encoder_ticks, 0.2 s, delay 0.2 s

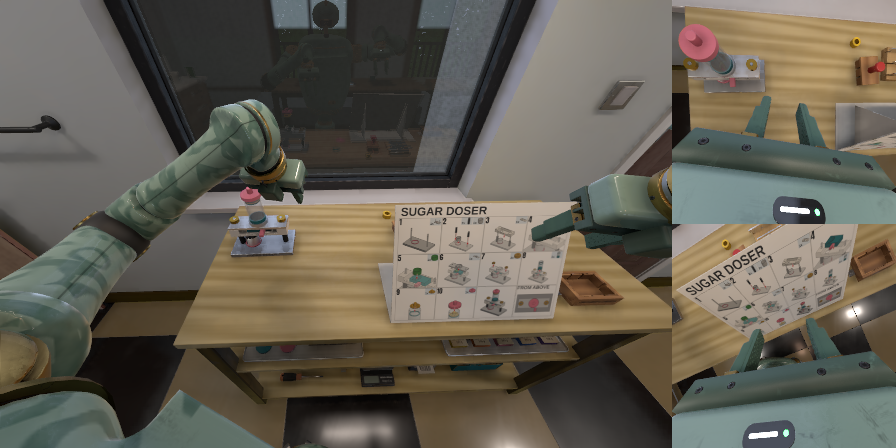R joints 108 53 -77 123 116 -108 -85, 479 -192 346, 48 10 -87, 18 -98 -1, 60. L joints 63 50 -38 123 108 -140 -66, 502 286 277, 50 9 -86, 20 -98 1, 36. Torso joints 328. Base. Camera 148 31 571, 69 28 -67, 37 -93 0
3271,2646,1171,3452,3368,819,1079,60,2769,2617,1620,3452,3273,453,1295,36,328,0,0,2048

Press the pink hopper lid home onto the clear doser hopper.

3271,2646,1171,3452,3368,819,1079,60,2801,2556,1593,3498,3316,468,1226,36,328,0,0,2048
